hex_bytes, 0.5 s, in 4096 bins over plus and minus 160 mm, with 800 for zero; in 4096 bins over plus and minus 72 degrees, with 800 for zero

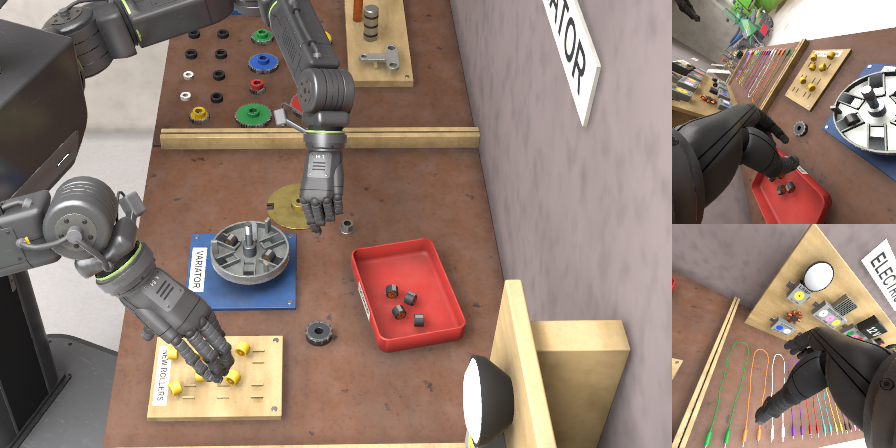R -156 893 713, 0 100 0, 92 0 -39, 81, tips 13 -10 103, 18 89 104, 3 90 105, -11 90 102, -24 88 86. L -10 1092 1125, 14 99 -3, 21 -1 98, 12, tips 12 -22 104, 12 -57 106, 5 -37 62, -8 -34 55, -18 -33 50. Base. Camera 1235, 1 70 71, 100 -1 0

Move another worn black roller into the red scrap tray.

800800800800800800000800800800800800800800800800800800800800800800DB77F780184C74A958DC0800800800800800800800800800800800800800800800800800800
